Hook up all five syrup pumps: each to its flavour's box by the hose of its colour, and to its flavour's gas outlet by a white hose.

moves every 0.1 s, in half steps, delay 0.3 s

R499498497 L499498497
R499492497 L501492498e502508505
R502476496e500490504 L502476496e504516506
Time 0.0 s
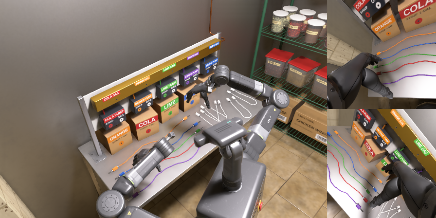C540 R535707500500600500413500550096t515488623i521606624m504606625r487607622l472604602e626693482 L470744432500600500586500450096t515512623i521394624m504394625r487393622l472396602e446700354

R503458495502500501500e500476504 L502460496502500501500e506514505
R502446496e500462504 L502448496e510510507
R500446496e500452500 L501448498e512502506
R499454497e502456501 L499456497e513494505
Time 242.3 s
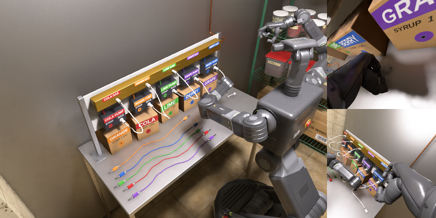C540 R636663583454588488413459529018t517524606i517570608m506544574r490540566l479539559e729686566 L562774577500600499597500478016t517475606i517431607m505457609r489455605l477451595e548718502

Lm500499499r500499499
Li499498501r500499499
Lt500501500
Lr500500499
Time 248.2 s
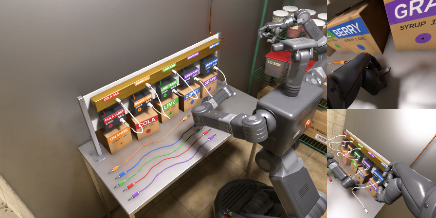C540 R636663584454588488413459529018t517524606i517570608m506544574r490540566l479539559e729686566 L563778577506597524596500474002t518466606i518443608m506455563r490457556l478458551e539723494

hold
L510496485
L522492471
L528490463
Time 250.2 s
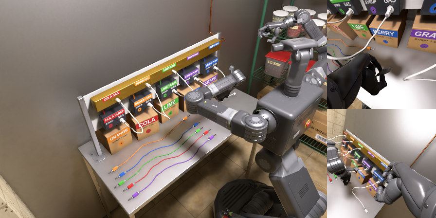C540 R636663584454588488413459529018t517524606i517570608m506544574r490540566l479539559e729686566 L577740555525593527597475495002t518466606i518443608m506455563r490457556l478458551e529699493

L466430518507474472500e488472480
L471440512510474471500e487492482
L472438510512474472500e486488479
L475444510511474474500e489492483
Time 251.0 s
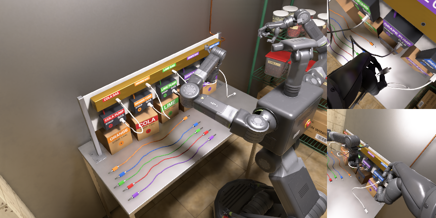C540 R636663584454588488413459529018t517524606i517570608m506544574r490540566l479539559e729686566 L564709564546574550575438523002t518466606i518443608m506455563r490457556l478458551e522680483

L485452503510476476500
L482456504509478478500
L479462510508480480500
L477472518505486487500
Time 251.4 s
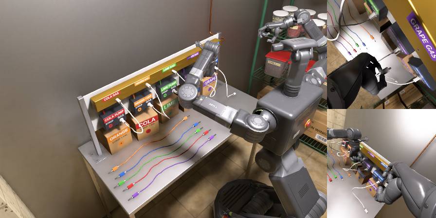C540 R636663584454588488413459529018t517524606i517570608m506544574r490540566l479539559e729686566 L560698566548561563556423531002t518466606i518443608m506455563r490457556l478458551e520679480

L476482521503494495500
L484490514
L494496504
hold
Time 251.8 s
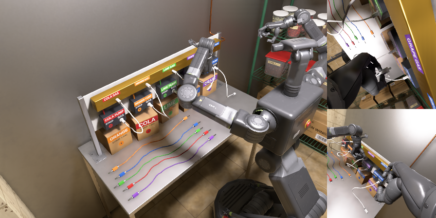C540 R636663583454588488413459529018t517524606i517570608m506544574r490540566l479539559e729686566 L556691570547552572542416534002t518466606i518443608m506455563r490457556l478458551e519679479

hold
hold
hold
hold
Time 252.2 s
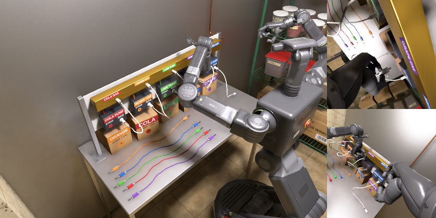C540 R636663584454588488413459529018t517524606i517570608m506544574r490540566l479539559e729686566 L555690571547552572542416533002t518466606i518443608m506455563r490457556l478458551e520679480

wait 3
L491498504
L484498514
L481498519502500501500
L481498519
L479498519502500501500
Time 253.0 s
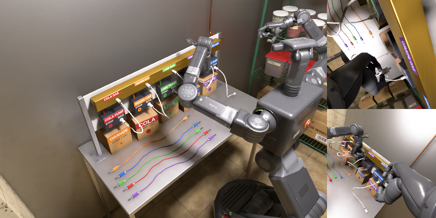C540 R636663584454588488413459529018t517524606i517570608m506544574r490540566l479539559e729686566 L554690572547552572542416533002t518466606i518443608m506455563r490457556l478458551e520679480

L479498519502500501500
L484498514
L487498511502500501500
L492498507
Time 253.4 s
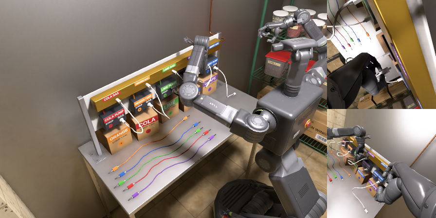C540 R636663584454588488413459529018t517524606i517570608m506544574r490540566l479539559e729686566 L550690576546551572543416533002t518466606i518443608m506455563r490457556l478458551e522678482

L493498505
L494498504
L494498504
L494498504
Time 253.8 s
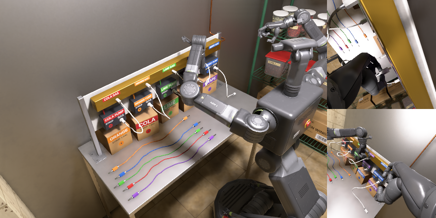C540 R636663584454588488413459529018t517524606i517570608m506544574r490540566l479539559e729686566 L547690580546551572543416532002t518466606i518443608m506455563r490457556l478458551e523678484

L494498504
hold
hold
hold
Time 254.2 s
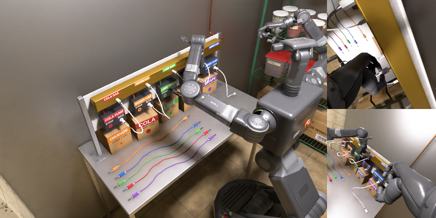C540 R636663584454588488413459529018t517524606i517570608m506544574r490540566l479539559e729686566 L546690581546551572543416532002t518466606i518443608m506455563r490457556l478458551e524678485

L495498502
L494498504t503477486i505522484
L491496504t504473482i506526480
L490496506t504473481i506526479
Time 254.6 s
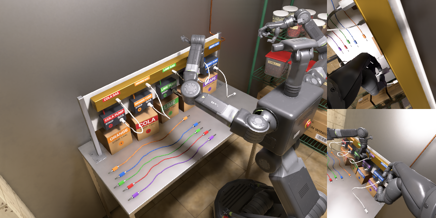C540 R636663583454588488413459529018t517524606i517570608m506544574r490540566l479539559e729686566 L546690581546551572543416532002t517466606i518443608m506455563r490457556l478458551e524678485

L489498508
L489498512i507527478
L488496514
hold
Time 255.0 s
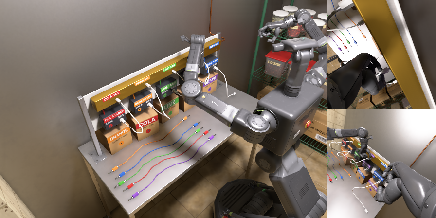C540 R636663583454588488413459529018t517524606i517570608m506544574r490540566l479539559e729686566 L546690582546551572544416532001t517465606i518442609m506455563r490457556l478458551e524678486

hold
Lt505476483
hold
hold
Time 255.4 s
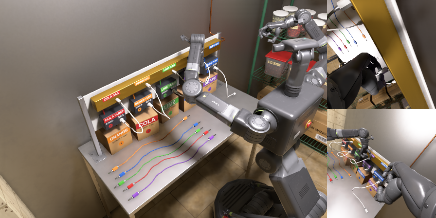C540 R636662583454588488414459529018t517524606i517570608m506544574r490540566l479539559e729686566 L546690582546551572543416532000t516463605i518441609m506455563r490457556l478458551e525677487

L486498511
L482496513
L480496517
L479496519
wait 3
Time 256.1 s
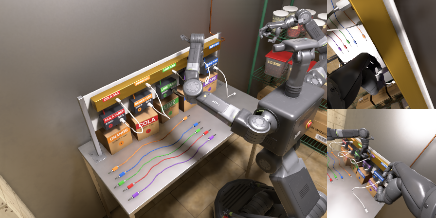C540 R637662583454588488414459529018t517524606i517570608m506544574r490540566l479539559e729686566 L546690583547551572543416532000t516463605i518441609m506455563r490457556l478458551e526677487

L478498516
L477500518
L477500518
L481498515
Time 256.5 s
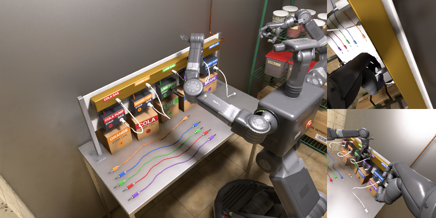C540 R636662583454588488414459529018t517524606i517570608m506544574r490540566l479539559e729686566 L546690583546551572543416532000t515463604i518441609m506455563r490457556l478458551e526677488

hold
hold
hold
L488498505
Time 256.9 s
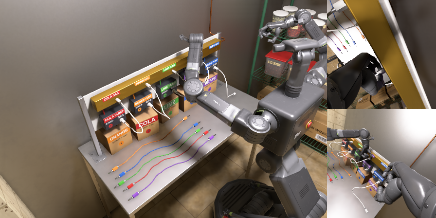C540 R636662583454588488413459529018t517524606i517570608m506544574r490540566l479539559e729686566 L545690584546551572543416532000t513462604i518440609m506455563r490457556l478458551e527677488

L494498499
L496496494
L500496491
L500496491
hold
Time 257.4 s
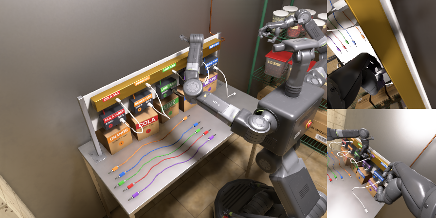C540 R636663583454588488413459529018t517524606i517570608m506544574r490540566l479539559e729686566 L545690584546551573543416532000t514463604i518441609m506455563r490457556l478458551e526678488

hold
Le500490496
Re500502500 L500496491
hold
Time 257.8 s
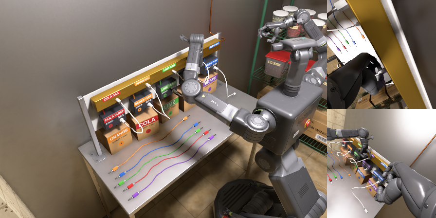C540 R636663584454588488413459529018t517524606i517570608m506544574r490540566l479539559e729686566 L545690584546551573543416532000t516463605i518441609m506455563r490457556l478458551e525678487

hold
hold
hold
L500498496t503481487i505522485
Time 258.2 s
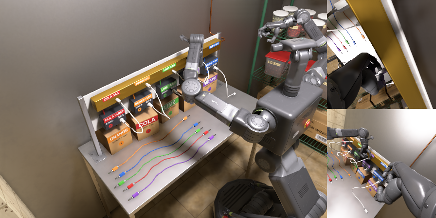C540 R636662584454588488413459529018t517524606i517570608m506544574r490540566l479539559e729686566 L545690583546551572543416532000t516463605i518441609m506455563r490457556l478458551e525676486

L499498497t501493496i502509496
L499498497500500500500t500501500i500500501
L500498496t501501500i500499500
L500496491t501502500i500499499
L498494486t500502500i499499499
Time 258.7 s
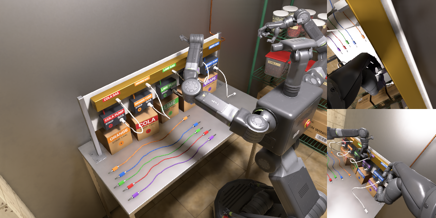C540 R636663584454588488413459529018t517524606i517570608m506544574r490540566l479539559e729686566 L545690583546551572543416532001t515464605i518441609m506455563r490457556l478458551e525676486

L497488476t500506501i499495498m500500502r500501501l500501501
L497484467t500511502i499489498m500501506r500501502
L503484459t500509502i499491499m500502507r500502506l500502505
L509484455t501504500i500496500m500501507r500501504l500501504
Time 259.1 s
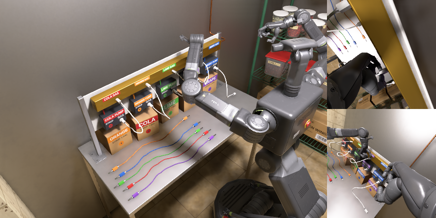C540 R636663584454588488413459529018t517524606i517570608m506544574r490540566l479539559e729686566 L545690583546551572543416532004t516466605i518439609m506455563r490457556l478458551e524676485

L517486457t501501499m500500505l501502504
L524486458i500501500m500499504r500502503l501501504
L532484456r500502503
L538478452r500501503
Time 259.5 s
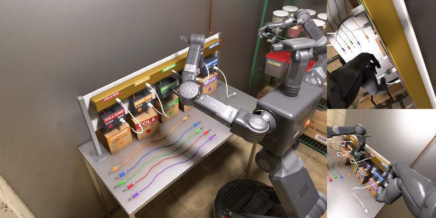C540 R636663583454588488413459529018t517524606i517570608m506544574r490540566l479539559e729686566 L545687575546551572543416532018t516476607i517429608m506457570r490459561l478460555e521676480

L546474450499504502500
L553472449495508504500r500499501
L559472451493516510500r500499501l500500501e508460493
L562472453490524515500r500499501e516436490
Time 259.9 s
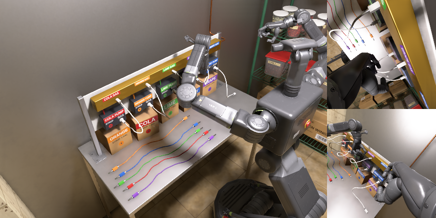C540 R636663584454588488413459529018t517524606i517570608m506544574r490540566l479539559e729686566 L551684568546551573544416532018t517476606i517430608m506456574r490461564l479461559e518675476

L565478457488528519500e523424490
L562484462487530520500e529426492
L557492468487530520500e532436499
L550500474487530520500e533448506
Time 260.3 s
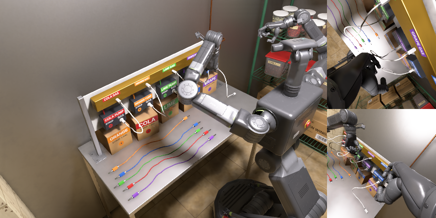C540 R636663584454588488413459529018t517524606i517570608m506544574r490540566l479539559e729686566 L564679556550557565552420530018t517476606i517430608m506456574r490460565l479461560e519667474

L546506481487530520500e536454509
L543510486487530520500e539456511
L541516490487530520500e542460515
L539520493490530520500e541464517
